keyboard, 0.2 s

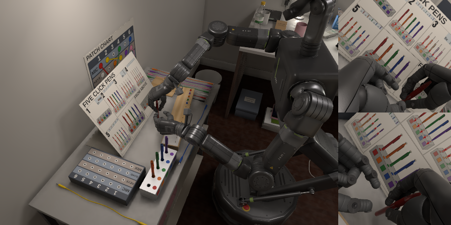R -51 830 873, 0 100 0, -99 0 -12, 1, tips 15 38 124, 24 54 125, 6 55 125, -10 41 59, -22 41 53. L -35 811 819, -21 25 95, 97 -7 23, 11, tips 15 -28 124, 16 -65 126, 7 -43 74, -10 -40 66, -22 -39 59. Base. Camera 1695, 0 70 71, 100 0 0

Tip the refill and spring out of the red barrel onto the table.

R> r15 x1 ring -1 1 -1
